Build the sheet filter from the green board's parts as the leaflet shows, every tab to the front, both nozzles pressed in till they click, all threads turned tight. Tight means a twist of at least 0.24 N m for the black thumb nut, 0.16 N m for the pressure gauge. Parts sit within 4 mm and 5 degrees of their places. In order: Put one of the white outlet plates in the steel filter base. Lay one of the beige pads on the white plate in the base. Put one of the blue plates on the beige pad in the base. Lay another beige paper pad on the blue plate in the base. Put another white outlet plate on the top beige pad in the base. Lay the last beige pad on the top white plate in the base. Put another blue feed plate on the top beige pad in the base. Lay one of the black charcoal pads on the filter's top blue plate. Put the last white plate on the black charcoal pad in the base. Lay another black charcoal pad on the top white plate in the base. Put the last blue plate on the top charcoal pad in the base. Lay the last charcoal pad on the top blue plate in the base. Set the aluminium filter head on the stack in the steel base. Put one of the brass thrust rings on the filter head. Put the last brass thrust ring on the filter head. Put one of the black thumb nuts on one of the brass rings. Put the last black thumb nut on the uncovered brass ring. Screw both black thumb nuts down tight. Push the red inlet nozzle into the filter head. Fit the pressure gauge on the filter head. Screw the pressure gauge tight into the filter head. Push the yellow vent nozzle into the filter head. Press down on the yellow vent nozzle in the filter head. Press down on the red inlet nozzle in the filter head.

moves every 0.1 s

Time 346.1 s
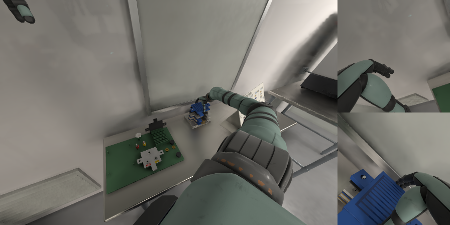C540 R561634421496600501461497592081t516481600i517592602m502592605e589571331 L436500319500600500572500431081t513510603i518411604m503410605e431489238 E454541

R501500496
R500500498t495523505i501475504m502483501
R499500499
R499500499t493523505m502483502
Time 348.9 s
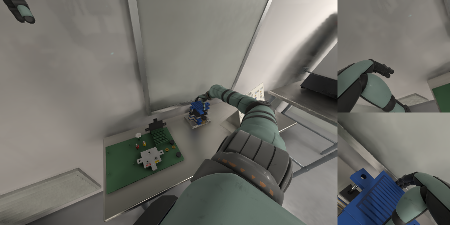C540 R560631424494600501463497593081t513480599i518591603m503591605e587571333 L436500319500600500572500431081t513510603i518411604m503410605e431489238 E454541

hold
hold
R500499498
R499500498
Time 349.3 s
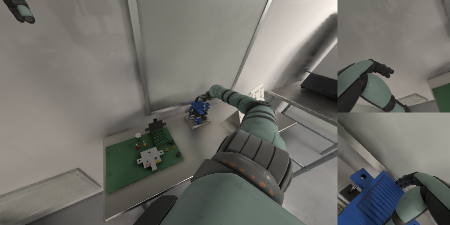C540 R560631424494600501463497593081t513480599i518591603m503591605e587571333 L436500319500600500572500431081t513510603i518411604m503410605e431489238 E454541

R499501498
R500502497
R500502497
R500502498
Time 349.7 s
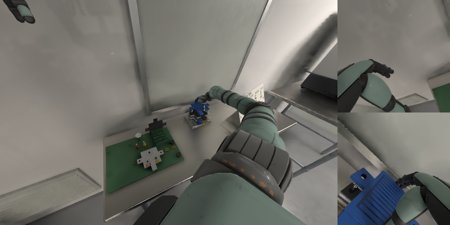C540 R560633423494600501463497593081t513480599i518591602m503591605e587572332 L436500319500600500572500431081t513510603i518411604m503410605e431489238 E454541

R500501498
R500500498
hold
hold
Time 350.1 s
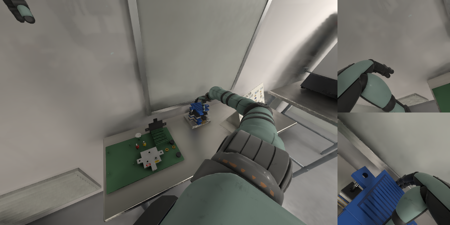C540 R560634424494600501463497593081t513480599i517591602m503591605e586573333 L436500319500600500572500431081t513510603i518411604m503410605e431489238 E454541

R500496498500498498500
R500495499501496496500
R500495499
R500496499501500498500
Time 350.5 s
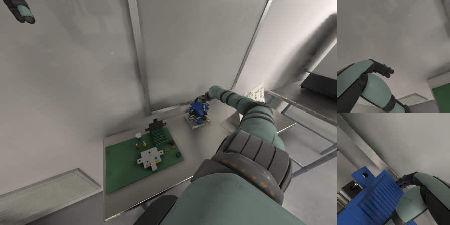C540 R560633424498600501460498591081t514479599i517591602m503591605e586572333 L436500319500600500572500431081t513510603i518411604m503410605e431489238 E454541

R500498498501501498500t497522506m501484502
R499499498501500498500
R500499497501498498500
R500499497501497499500
